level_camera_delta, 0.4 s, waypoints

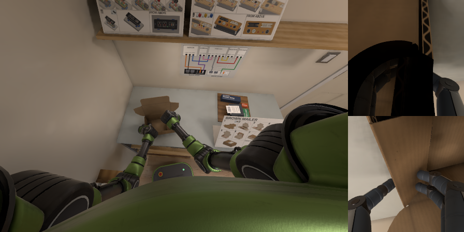R -20 892 433, -21 91 35, -98 -18 -12, 33, tips 0 -25 144, 12 27 146, -12 23 145. L -239 938 399, -6 78 62, -99 3 -13, 12, tips 0 14 144, 12 -15 146, -12 -15 146. Base. Camera 964, 0 89 47, 100 0 0

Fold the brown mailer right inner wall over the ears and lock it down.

R503522502527499492493t500505500i500496500m500498500 L496470499493510483524t500513501i500490501m500489500 B500500500
